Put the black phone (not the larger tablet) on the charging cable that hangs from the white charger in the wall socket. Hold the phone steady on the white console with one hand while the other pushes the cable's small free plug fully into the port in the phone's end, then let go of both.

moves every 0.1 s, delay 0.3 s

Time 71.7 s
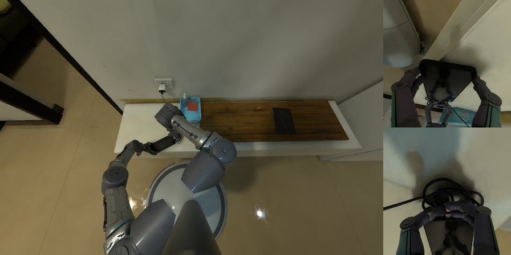C566 R476706327500600500550500414001t500493583i508500579m492511586e479609313 L440703306537591521444504583069t500541596i508459597m492463597e430630254

Rt500507499i500497501m500484487
Ri500496501
Rt500507498m500484486
Rt500506497m500484486
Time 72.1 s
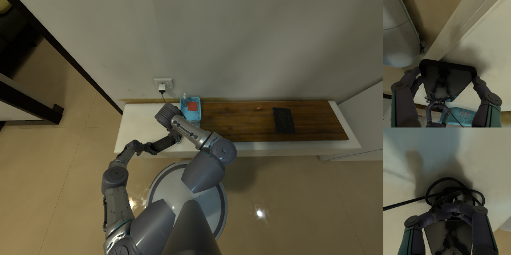C566 R476706327500600500550500414000t500499577i508500578m492508588e479609313 L440703306537591521444504583069t500541596i508459597m492463597e430630254

Rt500499502i500502503m500492491
R500500500t500488506i500512505m500504495
Rt500481507i500517506m500511496
Rt500481506i500520506m500511496
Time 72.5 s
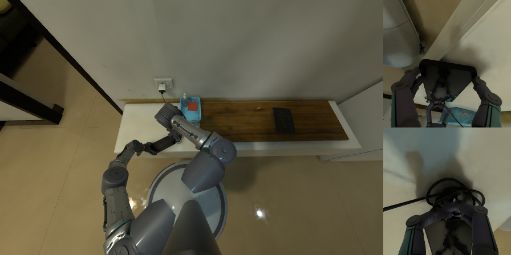C566 R476705327500600500550500414000t500500578i508500579m492507589e479609313 L440703306537591521444504583069t500541596i508459597m492463597e430630254

Rt500484503i500518504m500508499
Rt500489501i500516504
Rt500492501i500514503
R500499500t500499500
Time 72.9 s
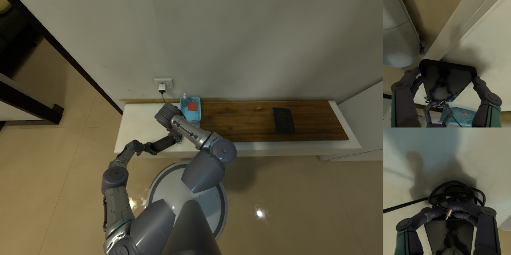C566 R476705327500600500550500414015t500486584i508510582m492515585e479609313 L440703306537591521444504583069t500541596i508459597m492463597e430630254

R500496500t500503500
R500492499t500504500
R501489499t500508498i500497499m500497499e503488503
R502487501t500513495i500490497m500492497
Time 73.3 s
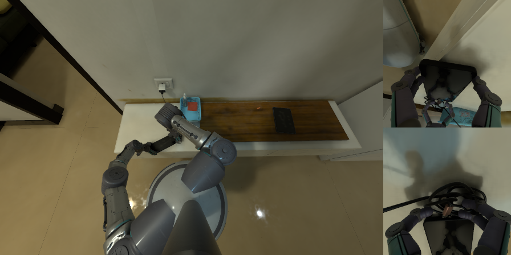C566 R476705327500600500550500414034t500476584i508524585m492519584e479609313 L440703306537591521444504583069t500541596i508459597m492463597e430630254

R504485503t500516492i500485495m500488495
R505484503t500511495
R505486503t500491504i500502502m500506503
R505489502i500505503
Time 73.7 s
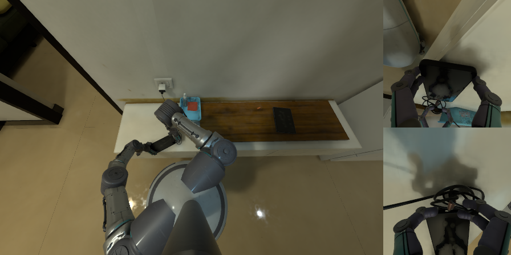C566 R476701327500600500550500414023t500485582i508522584m492516583e480604314 L440703306537591521444504583069t500541596i508459597m492463597e429629254

R503494501t500488505i500505503
hold
R500499500
hold
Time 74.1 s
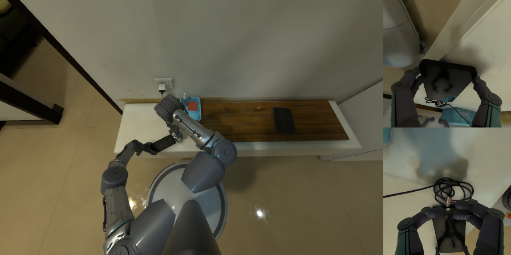C566 R478695328500600500550500414017t500487583i508516584m492514584e482598315 L440703306537591521444504583069t500541596i508459597m492463597e429629254

hold
hold
R500505498502504503500t500502500i500499500m500499500
R500510496504508507500t500503499
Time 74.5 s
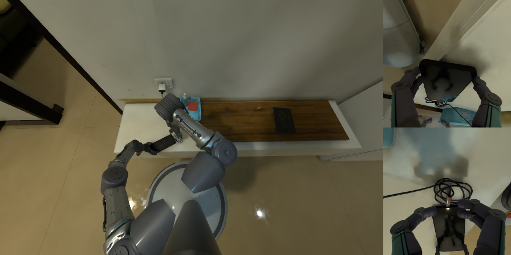C566 R478694328500600500550500414026t500481584i508518585m492518585e482597315 L440703306537591521444504583069t500541596i508459597m492463597e429629254

R500511494504510508500t500507497i500495498m500495498
R499511495504510508500t500501500i500498500m500498500
R498512498504507507500t500504499i500496499m500496499
R499512500503505504500t500498501i500500501m500501501
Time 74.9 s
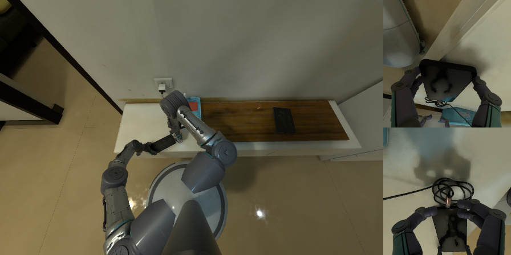C566 R478701324495600503546505411024t500482584i508518585m492517585e488603318 L439707303537591521444504583069t500541596i508459597m492463597e429634251

R499510500501503502500
R499508500
R499507500
R499505500
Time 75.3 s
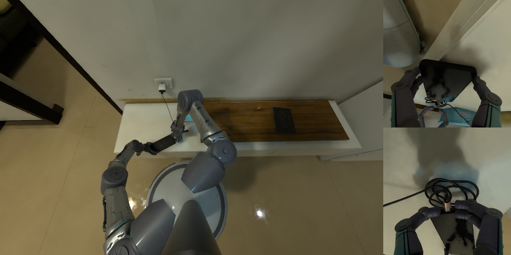C566 R477702326486599509533513407017t500486583i508514584m492514584e501607330 L440703306537591521444504583069t500541596i508459597m492463597e429629254

R500503500
Li500535497m500522498
hold
hold
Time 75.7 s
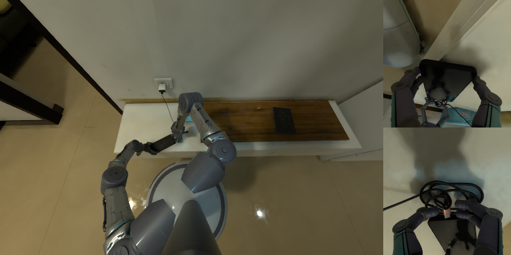C566 R477705326485599509533514406020t500484584i508515585m492516585e501610330 L440703306537591521444504583069t500541596i508459597m492463597e429629254

hold
hold
Rm500499500
Rt500501500i500499500
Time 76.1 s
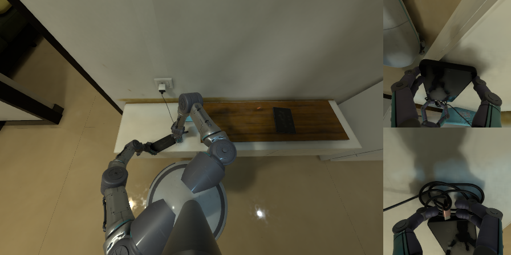C566 R477705326485599509533514406020t500484584i508515585m492516585e501611330 L440703306537591521444504583069t500541596i508459597m492463597e429629254

Rt500505500i500496500m500495500
Ri500495500
Ri500495500m500495500
Rt500503500i500495500m500495500
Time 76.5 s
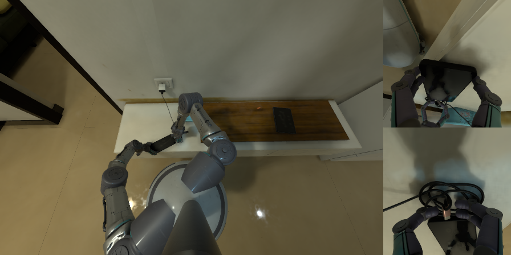C566 R477705326485599509533514406020t500484584i508515585m492515585e501611330 L440703306537591521444504583069t500541596i508459597m492463597e429629254

Ri500495500m500495500
Rt500503500i500495500m500495500
Rt500499500i500495500m500495500
Ri500495500
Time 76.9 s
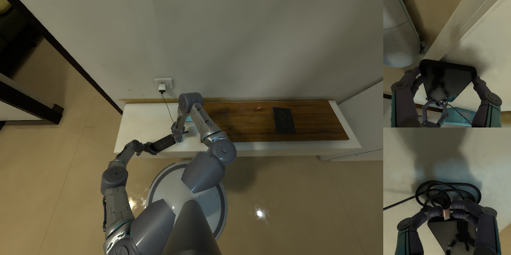C566 R477705326485599509533514406010t500488584i508510585m492511585e501611330 L440703306537591521444504583069t500541596i508459597m492463597e429629254

Ri500494499m500500499
Ri500494499
Ri500494499
Rt500502499i500497499m500499500
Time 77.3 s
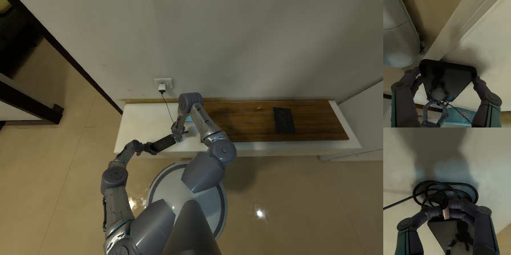C566 R477705326485599509533514406007t500488585i508505586m492507586e501611330 L440703306537591521444504583069t500541596i508459597m492463597e429629254

Rt500506498i500498498m500496499
Rt500509495i500496496m500493497
Rt500511494i500494496m500492496
Rt500508496
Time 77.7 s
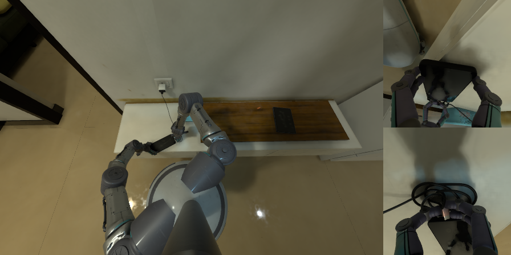C566 R477705326485598509533514406005t500487584i508501585m492507585e501611330 L440703306537591521444504583069t500541596i508459597m492463597e429629254

R500500500502499503500
R500501500504499506500t500506497i500494497m500498500
R500501500505500506500t500506496m500498499
R500500500505501505500t500507496i500493496m500497499
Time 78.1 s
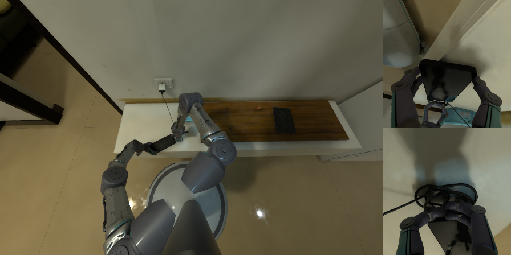C566 R477705326485598509533514406000t500493582i508500583m492501582e501611330 L440703306537591521444504583069t500541596i508459597m492463597e429629254

R500500500504501504500
hold
hold
hold
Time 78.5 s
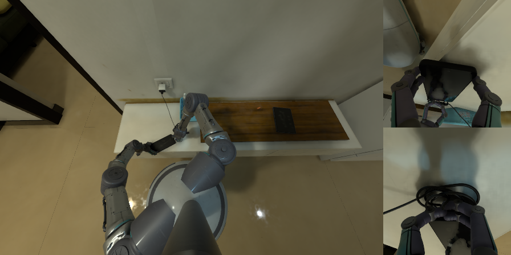C566 R477705326477596516531523408000t500494582i508499584m492500582e508614333 L440703306537591521444504583069t500541596i508459597m492463597e429629254

hold
R501499499496499495500i500494497m500498499
R501498498492499491500t500501499i500501500m500504501
R500498499492499493500t500493501i500511501m500512502
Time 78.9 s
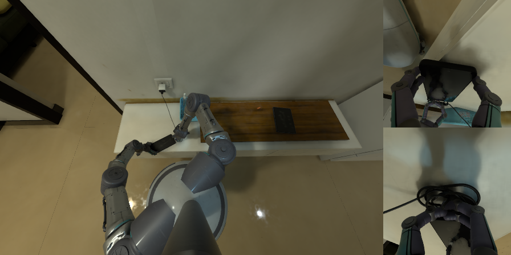C566 R477705326476595518531525408000t500495583i508499584m492500582e509615333 L440703306537591521444504583069t500541596i508459597m492463597e429629254

R500499500494499495500t500489502i500516501m500515502
R500499500t500488502i500516500
Rt500494501i500509500m500508501
Rt500498500m500506501
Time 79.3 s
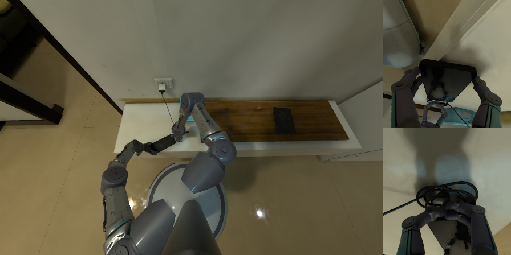C566 R477709323484598509534514407000t500494583i508501584m492503583e502615328 L439707303537591521444504583069t500541596i508459597m492463597e429634251

hold
hold
hold
hold
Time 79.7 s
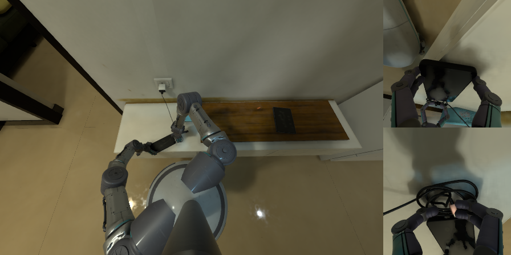C566 R477705326487599506534510407020t500483584i508515584m492515584e499609330 L440703306537591521444504583069t500541596i508459597m492463597e429629254

R501499498499495501500t500501500i500499501m500500501
R501499496497490501500t500503499i500499500m500499500
R502500495497488501500t500505498i500497499m500497499
R502501494497487502500t500508496i500495497m500494497
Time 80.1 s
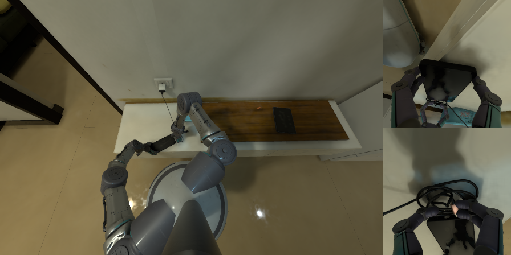C566 R477705326487599506534510407021t500483584i508516584m492516584e500609330 L440703306537591521444504583069t500541596i508459597m492463597e429629254

R501502496497491502500t500499500i500500501m500499500
R500503499499496501500t500496502i500502501m500501501
R500503500m500502502
R500503500t500498501
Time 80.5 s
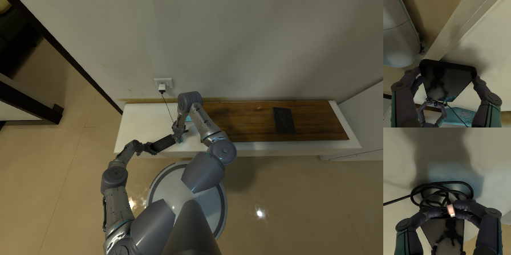C566 R478709320484599499550507414013t500488582i508513584m492514583e500614327 L439707303537591521444504583069t500541596i508459597m492463597e429634251

hold
hold
R501499501501496499500
R502498502503492499500i500502502m500502502
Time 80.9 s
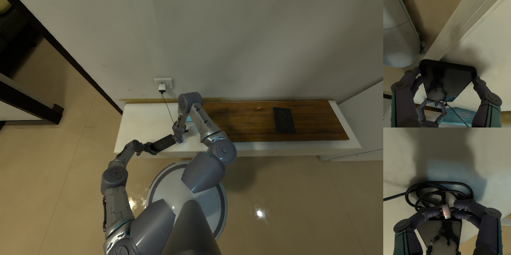C566 R478706323483599497553507415017t500485584i508513584m492513584e500610330 L440703306537591521444504583069t500541596i508459597m492463597e429629254

R502499502505491499500
R502500503505492499500
R501501502
R501502501
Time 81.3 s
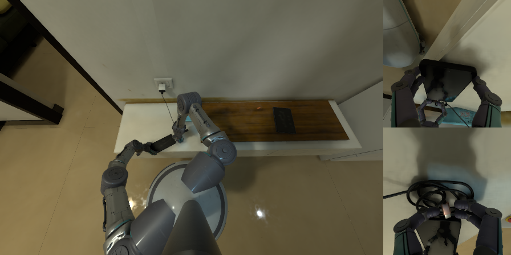C566 R478705324484599498558508419018t500485584i508514585m492514585e499609329 L440703306537591521444504583069t500541596i508459597m492463597e429629254

R500502500
R500502500
hold
hold
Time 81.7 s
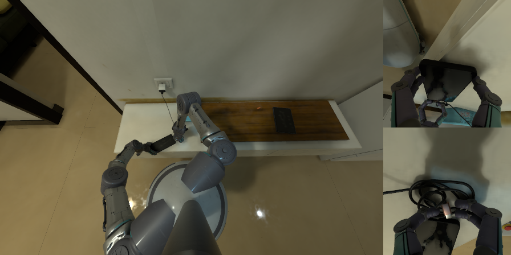C566 R479705324485599501564511424018t500485584i508515585m492514585e499609329 L440703306537591521444504583069t500541596i508459597m492463597e429629254

R500499500
R500496500
R500494500
R500494501500499501500i500500499
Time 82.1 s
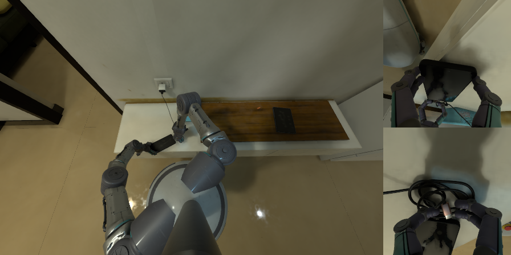C566 R479705324485599501564511424018t500485584i508515585m492514585e499610329 L440703306537591521444504583069t500541596i508459597m492463597e429629254

R501496501498494500500i500499499m500499499
R501498502496489499500
R501499502496487499500
R502500502496488499500
